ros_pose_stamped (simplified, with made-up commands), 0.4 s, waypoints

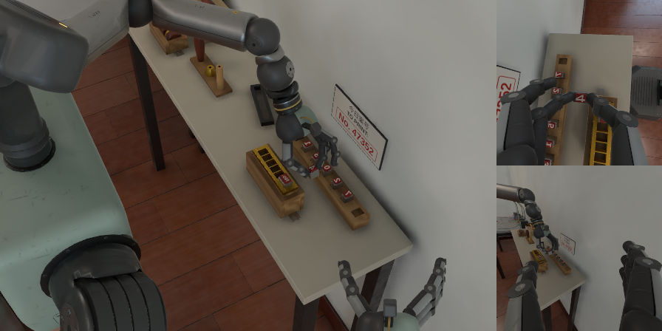R 493 -276 1142, 63 77 -7, 77 -61 20, 126, tips 0 -75 145, 23 74 147, 0 74 147, -23 74 147. L 581 95 960, 16 -48 -86, -99 -6 -14, 17, tips 0 20 145, 23 -42 147, 0 -14 147, -23 -42 147. Base. Camera 82 -603 1989, 28 57 -77, 89 -45 -1
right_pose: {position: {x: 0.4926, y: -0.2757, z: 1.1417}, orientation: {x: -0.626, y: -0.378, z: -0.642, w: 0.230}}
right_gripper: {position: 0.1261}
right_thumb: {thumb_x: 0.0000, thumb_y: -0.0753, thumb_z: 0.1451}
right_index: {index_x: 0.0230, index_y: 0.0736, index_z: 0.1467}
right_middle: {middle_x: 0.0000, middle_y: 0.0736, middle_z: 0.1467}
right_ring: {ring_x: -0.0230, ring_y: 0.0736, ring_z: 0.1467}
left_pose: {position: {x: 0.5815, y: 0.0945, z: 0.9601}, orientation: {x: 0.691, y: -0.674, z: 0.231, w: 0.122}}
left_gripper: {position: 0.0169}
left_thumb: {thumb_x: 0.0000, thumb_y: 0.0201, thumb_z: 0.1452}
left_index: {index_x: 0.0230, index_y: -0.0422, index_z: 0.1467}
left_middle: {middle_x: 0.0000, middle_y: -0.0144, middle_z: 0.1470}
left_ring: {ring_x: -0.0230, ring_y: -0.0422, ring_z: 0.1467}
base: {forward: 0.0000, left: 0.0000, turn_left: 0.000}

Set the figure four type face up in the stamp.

right_pose: {position: {x: 0.4924, y: -0.2754, z: 1.1419}, orientation: {x: -0.626, y: -0.379, z: -0.642, w: 0.229}}
left_pose: {position: {x: 0.5339, y: 0.1518, z: 0.9517}, orientation: {x: 0.685, y: -0.669, z: 0.256, w: 0.128}}
left_gripper: {position: 0.0019}
left_thumb: {thumb_x: 0.0000, thumb_y: 0.0116, thumb_z: 0.1425}
left_index: {index_x: 0.0230, index_y: -0.0426, index_z: 0.1467}
left_middle: {middle_x: 0.0000, middle_y: -0.0007, middle_z: 0.1413}
left_ring: {ring_x: -0.0230, ring_y: -0.0426, ring_z: 0.1467}
base: {forward: -0.0001, left: -0.0001, turn_left: 0.000}
